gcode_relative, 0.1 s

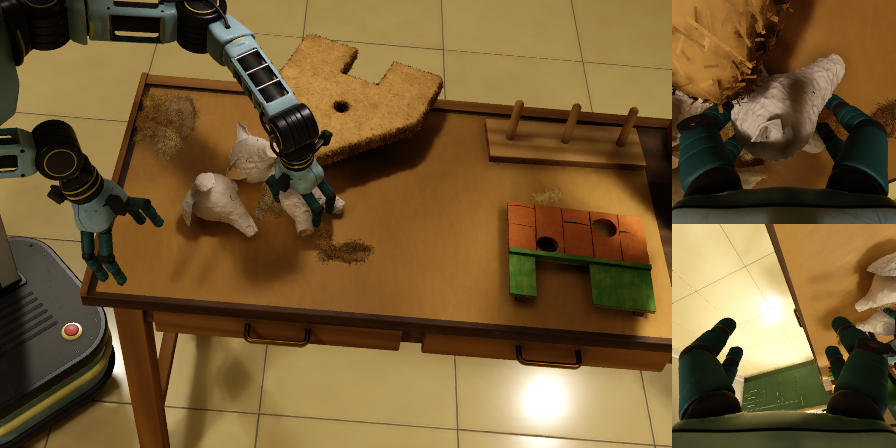R 514 107 171, 28 26 -92, -42 90 13, 99, tips 19 -58 131, 19 58 131, -19 58 131, -19 -58 131. L 522 468 33, -3 17 -98, 98 18 0, 81, tips 18 49 131, 19 -48 131, -19 -43 131, -19 47 131. Camera 1375 -338 1342, -45 47 -76, 67 74 7

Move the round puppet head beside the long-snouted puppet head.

T1 G91 G1 X0.0 Y0.0 Z0.0 A0.0 B0.0 C0.0 S99.6
T2 G91 G1 X2.8 Y-2.0 Z6.0 A0.0 B0.0 C0.0 S65.9
